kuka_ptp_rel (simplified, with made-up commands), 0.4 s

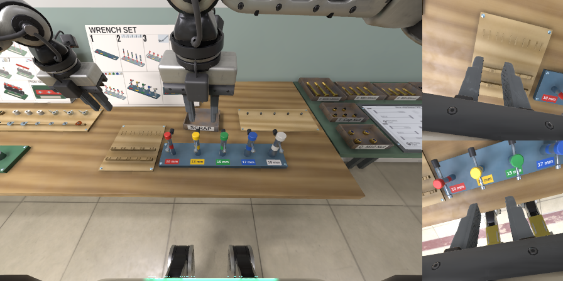R joints 109 13 -88 104 -78 92 -86, 366 18 213, 12 0 -99, -6 -100 0, 34. L joints 112 63 -108 104 -88 79 -141, 472 312 155, 21 -1 -98, -1 -100 0, 25. Torso joints 357. Base. Head 0 50. Camera 117 0 425, 64 0 -77, 0 -100 0

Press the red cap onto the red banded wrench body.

R: PTP_REL {A1 0.35, A2 3.34, A3 1.66, A4 2.18, A5 2.20, A6 1.35, A7 -2.38}
